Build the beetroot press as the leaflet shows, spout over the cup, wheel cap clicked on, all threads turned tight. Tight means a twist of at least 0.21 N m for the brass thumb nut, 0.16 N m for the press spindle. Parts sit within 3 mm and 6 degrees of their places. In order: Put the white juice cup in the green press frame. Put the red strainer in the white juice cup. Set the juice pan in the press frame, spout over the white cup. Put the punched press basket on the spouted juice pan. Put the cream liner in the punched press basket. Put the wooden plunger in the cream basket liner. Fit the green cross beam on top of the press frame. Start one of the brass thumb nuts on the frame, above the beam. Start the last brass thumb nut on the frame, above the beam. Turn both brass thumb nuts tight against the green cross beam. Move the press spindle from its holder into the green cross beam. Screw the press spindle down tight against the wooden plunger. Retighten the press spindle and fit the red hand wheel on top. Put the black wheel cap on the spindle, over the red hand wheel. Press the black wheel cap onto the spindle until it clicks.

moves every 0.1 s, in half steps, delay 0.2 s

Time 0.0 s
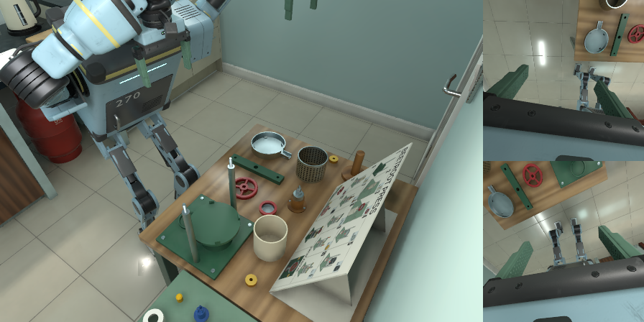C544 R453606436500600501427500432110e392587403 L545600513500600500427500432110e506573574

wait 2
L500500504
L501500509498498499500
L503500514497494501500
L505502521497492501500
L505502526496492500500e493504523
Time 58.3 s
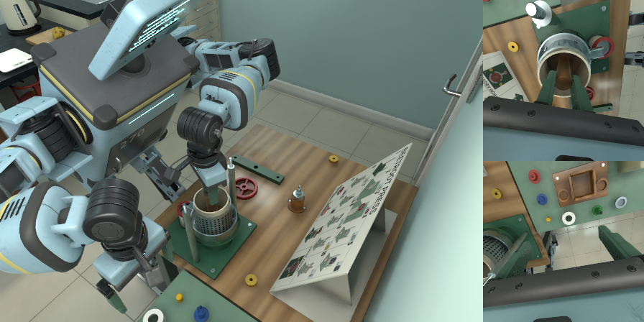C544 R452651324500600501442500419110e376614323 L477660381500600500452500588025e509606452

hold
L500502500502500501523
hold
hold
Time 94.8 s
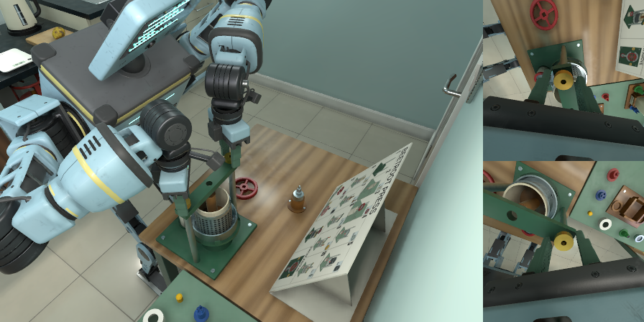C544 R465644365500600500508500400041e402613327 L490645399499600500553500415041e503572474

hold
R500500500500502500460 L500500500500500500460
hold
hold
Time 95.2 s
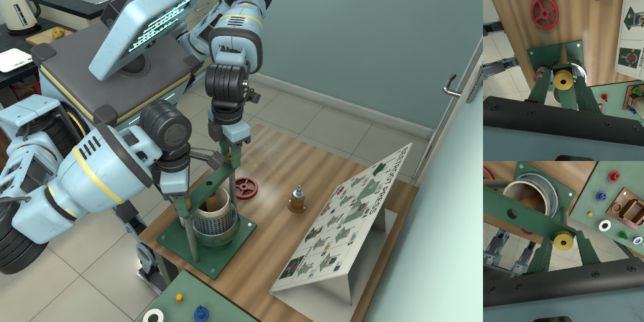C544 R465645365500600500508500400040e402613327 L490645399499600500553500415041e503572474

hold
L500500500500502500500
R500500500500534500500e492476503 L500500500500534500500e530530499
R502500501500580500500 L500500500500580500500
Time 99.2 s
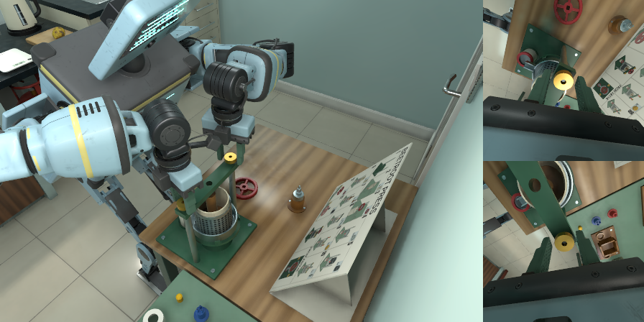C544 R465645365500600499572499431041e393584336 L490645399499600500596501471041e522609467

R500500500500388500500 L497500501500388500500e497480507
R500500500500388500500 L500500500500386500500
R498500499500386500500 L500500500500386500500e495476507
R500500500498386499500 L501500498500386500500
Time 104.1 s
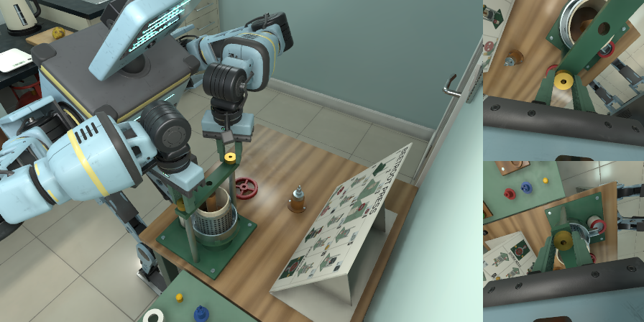C544 R465645365500600501438499578029e396600329 L490645399500600500409499540029e520598470

R499500502500614500500 L498502499500614500500
R499500502502614501500e493480506 L498502499500614500500e505522493
R499500502502614501500 L498502499500614500500
R499500502502614501500 L498502499500614500500
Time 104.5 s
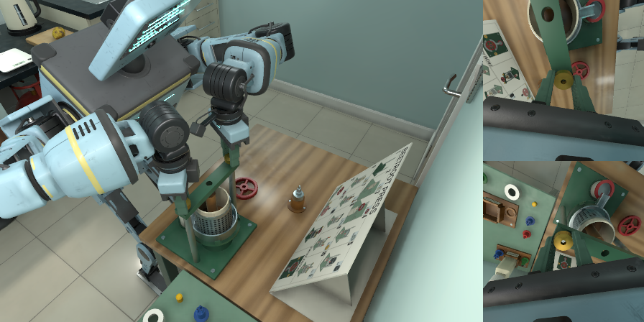C544 R465645365501600501519499598029e395596330 L490645399500600500472500596029e521602469

R499500502502614501500e494476510 L498502499500614500500e504518495
R499500502503614499500 L498502499500614500500
R499500502503614499500 L498502499500614500500
R499500502503614499500e495474513 L497502501500614500500e501516498
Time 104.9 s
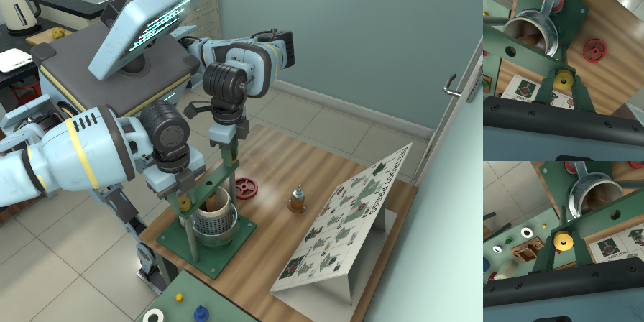C544 R465645364501600500592499539029e394591332 L490645399499600500563501577029e522607467

R501500503503614499500 L499502502500614500500
R501500503500614500500 L499502502500614500500
R501500503500614500500e496474516 L499502502500614500500e500516494
R501500503503602499500 L499502502500604500500
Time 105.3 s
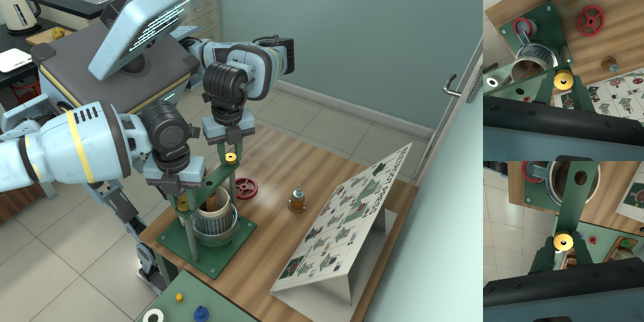C544 R465645364500600499589499455029e393585335 L490645399499600499600501502029e522611466

R501500503501560498500 L500502500500562500500
R501500503500520500500 L500502500500520500500
hold
hold
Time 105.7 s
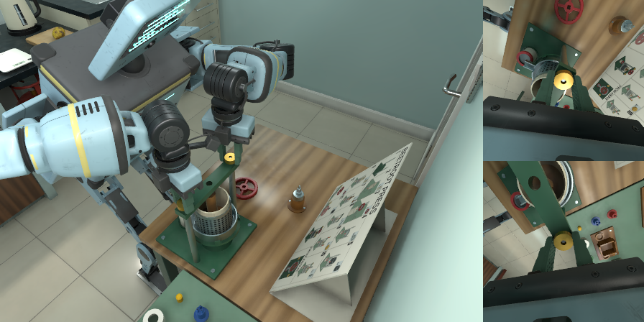C544 R465645364500600499566499425029e393582337 L489645399499600500593501464029e522613466

R501500503501498498512 L499502502500500500512
hold
L500500500
hold
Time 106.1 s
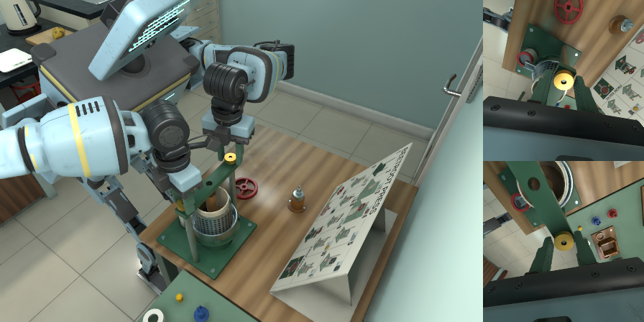C544 R465645365501600499566499425041e393582337 L489646399499600500593501464041e522613466

R501500498500488500500 L500500500500488500500e500484506
R500500500499448502500e507538477 L500500500500448500500e498464512
R498500499499408502500 L502498501500406500500
R499502497500390500500 L500500500500388500500e497476507
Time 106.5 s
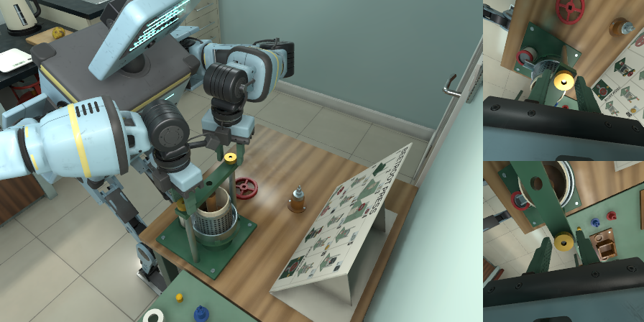C544 R465645365500600500584499446041e393586335 L490646399499600500600501491041e522609467

R500500500500386500500 L498500499500386500500
R499500502498386499500 L500498500500386500500e495476507
R500500500498386499500 L500500500500386500500
R500500500500386500500e505520491 L500500500500386500500e495476507
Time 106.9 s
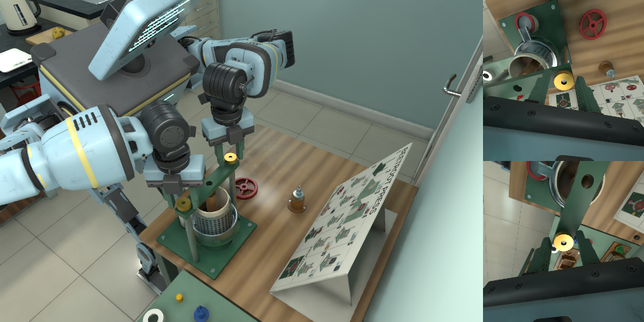C544 R465645365501600500596499529041e394593332 L489645399499600499571501570041e522604468

R501500498500386500500 L500500500500388500500
R498500499498386499500 L500498500500388500500e493476506
R498502499498388499500 L500500500500386500500
R500500500499392502500e508514497 L500500500500390500500
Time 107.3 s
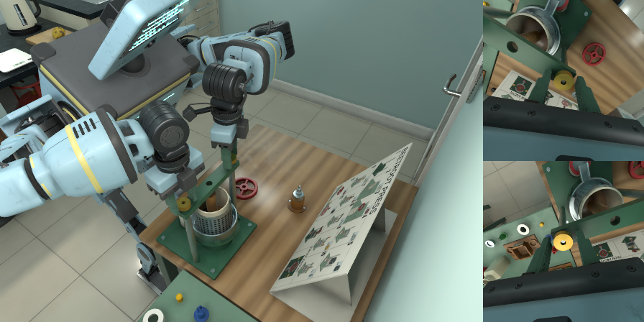C544 R465645365501600501540499592041e395598329 L489645399500600500493500600041e520599470

R502500501499394502500 L500500500500394500500
R502500501500392500500 L500500500500392500500
R500500500500388500500e506516496 L500500500500390500500
R499500497498386499500 L500500500500388500500
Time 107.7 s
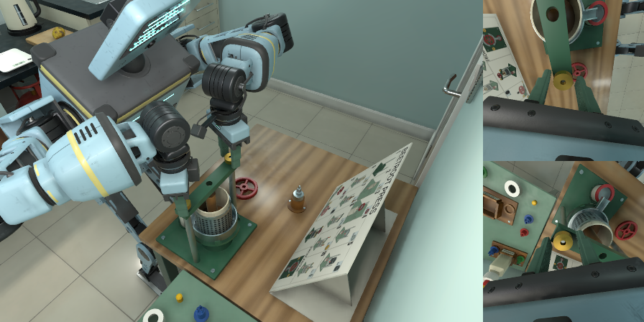C544 R465645365500600501460499592041e397602328 L490645399500600500422500563041e519596470

R500500500498386499500 L500500500500386500500e489474506
R500500500500388500500 L500500500499386502500
R500500500500388500500e508514497 L501498498499386502500e486472508
R500500500500386500500 L500500500500386500500
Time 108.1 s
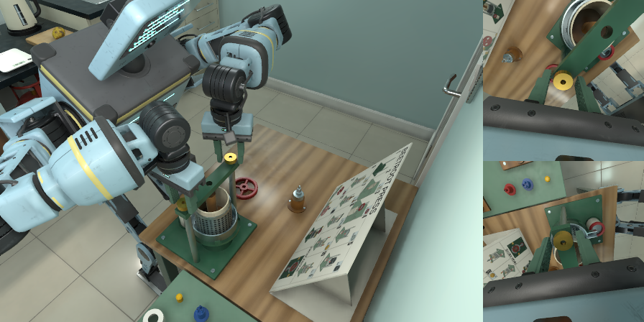C544 R465645365500600501408500539041e399606327 L489645399499600500400499492041e517590471

R500500500499386502500 L500500500500386500500e481466505
R502502501497386501500 L500500500500386500500
R502500501498386499500e507514498 L500498500500386500500
R500500500500386500500 L500500500500388500500e477470504
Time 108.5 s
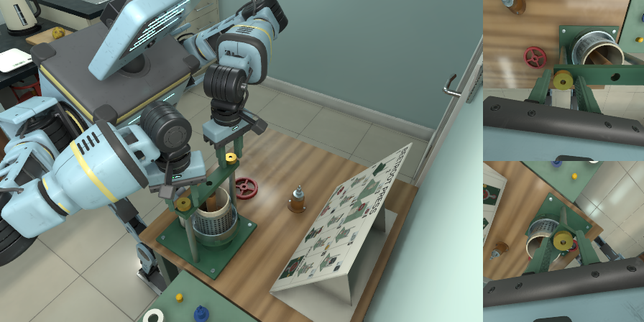C544 R465645365499600500411500455041e401609327 L490645399499600500442500419041e513583472

R498500499500386500500 L500500500500388500500
R500500500500386500500e507512498 L500500500500386500500e473466504
R502500501497392501500 L500500500500392500500
R500500500497430501500 L499498502500430500500
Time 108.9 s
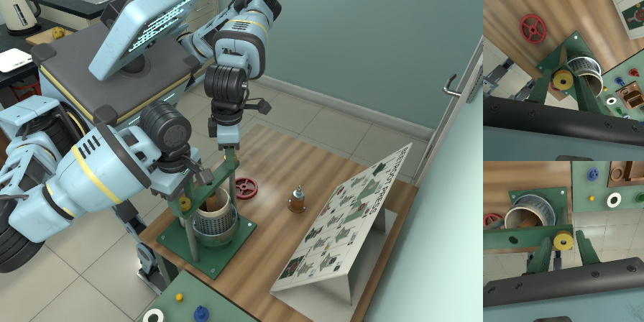C544 R465645365500600501477501403041e402612327 L490645399499600500524500403041e507577473

R500500500500474500500 L499500502500474500500
hold
hold
R500502500500500500460 L500500500500500500460
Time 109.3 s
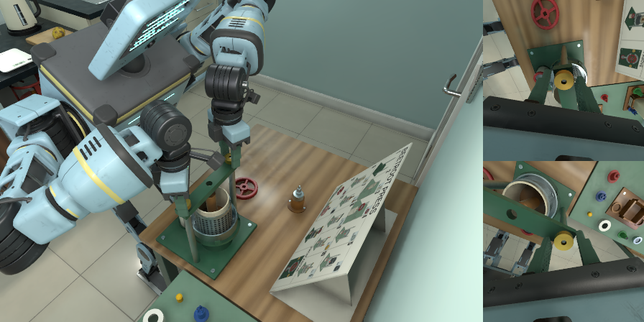C544 R465645365500600500508500400041e402614326 L490645399499600500553501415041e505574474

hold
R500500500
L500500500
R500500500500506500500 L500500500500506500500
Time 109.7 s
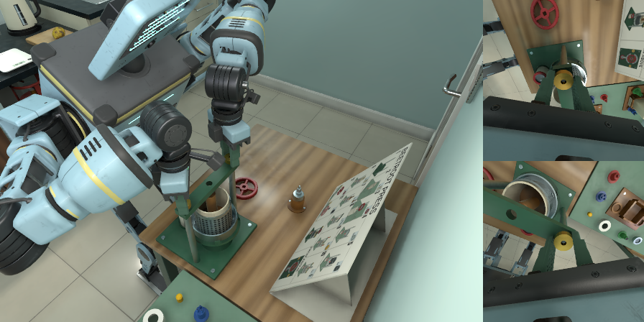C544 R465645365500600500508500400028e402614326 L490645399499600500554500416029e505574474

R500500500500542500500e490472503 L500500500500542500500e533536498
R500500500502584501500e485462505 L500500500500584500500e562576494
R500500500502604501500 L500500500499604502500
R500500500502608501500 L501500498499608502500
